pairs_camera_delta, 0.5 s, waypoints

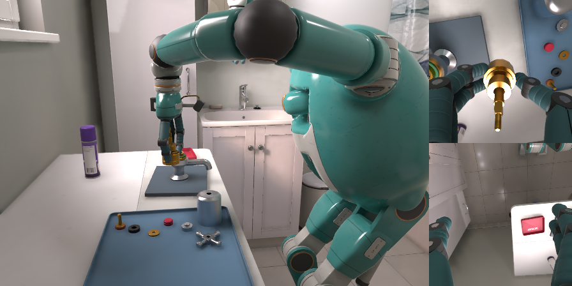R 82 -311 1249, 0 96 27, 9 27 -96, 126, tips 0 -75 146, 12 74 147, -12 74 147. L -104 24 805, 0 96 28, -17 28 -95, 31, tips 0 25 145, 12 -23 146, -12 -24 146. Base. Camera 374, 0 -96 -28

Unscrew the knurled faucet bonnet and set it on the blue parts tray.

R: position x=+0 y=+0 z=+0 | L: position x=-5 y=+105 z=-149 rotation rx=-0.1 ry=+14.4 rz=+4.5 grip=-15 thumb thumb_x=+0 thumb_y=-30 thumb_z=-14 index index_x=+0 index_y=+23 index_z=-9 middle middle_x=+0 middle_y=+25 middle_z=-10
